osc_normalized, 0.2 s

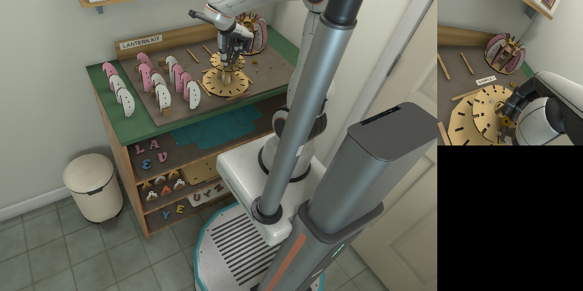R 535 -65 1012, -1 0 -100, 48 -88 -1, 20, tips 21 46 176, 34 89 178, 9 87 177, -13 57 85, -30 57 77. Base. Camera -336 526 1699, 55 -37 -75, -49 -87 7

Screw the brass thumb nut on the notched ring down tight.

[0.000, 0.002, -0.002, 0.006, -0.001, 0.458, 0.71, -0.004, -0.012, -0.003, 0.000, 0.000, 0.000, 0.000, 0.000, 0.000, -0.002, -0.001, 0.027, -0.001, -0.006, 0.024, 0.000, 0.000, 0.000]
